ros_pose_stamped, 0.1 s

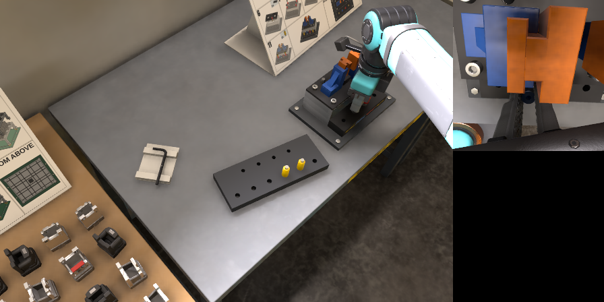R 538 -489 68, 0 -1 -100, 7 -100 1, 15. Camera 428 200 823, 32 -44 -84, -81 -59 0
pose: {position: {x: 0.5379, y: -0.4895, z: 0.0678}, orientation: {x: 0.999, y: 0.033, z: -0.001, w: 0.003}}
gripper: {position: 0.0154}

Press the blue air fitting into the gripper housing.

pose: {position: {x: 0.5374, y: -0.4902, z: 0.0613}, orientation: {x: 0.999, y: 0.033, z: -0.001, w: 0.003}}
gripper: {position: 0.0003}
